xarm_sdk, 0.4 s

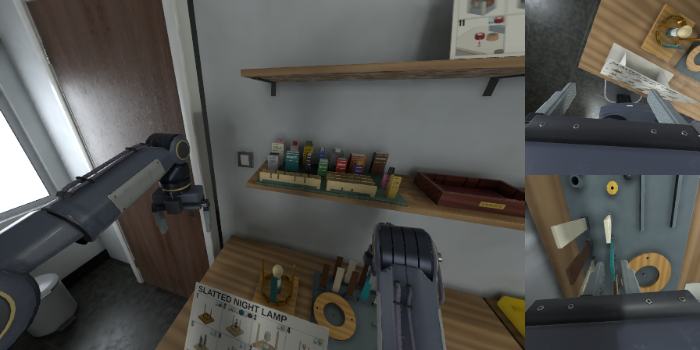R 510 -463 930, 0 0 -100, -93 38 0, 24. L 457 185 1260, 0 0 -100, 0 -100 0, 110. Base. Camera 66 -6 1592, 91 -5 -41, -5 -100 0
right.set_servo_cartesian([509.9, -463.1, 929.5, 179.7, 0.1, -112.0])
right.set_gripper_position(185)
left.set_servo_cartesian([456.8, 185.0, 1260.3, -180.0, 0.1, 0.0])
left.set_gripper_position(850)
base.move(0.0, 0.0, 0.0)

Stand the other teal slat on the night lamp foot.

right.set_servo_cartesian([509.9, -463.3, 929.8, 179.7, 0.1, -112.0])
right.set_gripper_position(0)
left.set_servo_cartesian([456.7, 185.2, 1260.3, -180.0, 0.1, 0.0])
